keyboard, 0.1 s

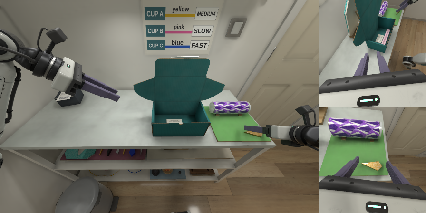R 493 444 313, 8 75 66, 99 0 -12, 100. L -173 244 329, 60 73 32, 48 0 -88, 30. Base. Head -4 43. Camera 499, 0 68 73, 100 0 0

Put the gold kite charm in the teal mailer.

R> f8 z6
